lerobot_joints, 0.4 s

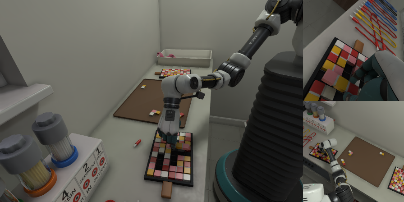R joints 38 12 69 33 -76 -34, 617 -267 53, -1 5 -100, 86 51 2, 8, tips 15 31 124, 15 62 125, 7 45 63, -10 43 56, -22 42 51. Torso joints 364. Base. Camera 958 9 526, -56 -64 -53, -72 69 -7
{"j1.pos": 38.0, "j2.pos": 12.5, "j3.pos": 69.5, "j4.pos": 33.5, "j5.pos": -75.8, "j6.pos": -33.7, "grip.pos": 8, "thumb_x.pos": 15.4, "thumb_y.pos": 30.6, "thumb_z.pos": 123.8, "index_x.pos": 15.2, "index_y.pos": 62.3, "index_z.pos": 125.5, "middle_x.pos": 6.9, "middle_y.pos": 44.8, "middle_z.pos": 62.5, "ring_x.pos": -10.2, "ring_y.pos": 43.0, "ring_z.pos": 55.8, "little_x.pos": -21.8, "little_y.pos": 41.6, "little_z.pos": 50.8, "t1.pos": 364.3, "forward.pos": 0.0, "left.pos": 0.0, "turn_left.pos": 0.0}

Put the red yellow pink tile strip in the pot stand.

{"j1.pos": 40.7, "j2.pos": 11.2, "j3.pos": 65.1, "j4.pos": 34.3, "j5.pos": -76.1, "j6.pos": -38.3, "grip.pos": 0, "thumb_x.pos": 16.3, "thumb_y.pos": 42.1, "thumb_z.pos": 120.8, "index_x.pos": 16.7, "index_y.pos": 51.0, "index_z.pos": 122.2, "middle_x.pos": 6.9, "middle_y.pos": 44.8, "middle_z.pos": 62.4, "ring_x.pos": -10.4, "ring_y.pos": 43.3, "ring_z.pos": 55.6, "little_x.pos": -21.4, "little_y.pos": 41.6, "little_z.pos": 50.8, "t1.pos": 364.3, "forward.pos": 0.1, "left.pos": 0.1, "turn_left.pos": 0.0}
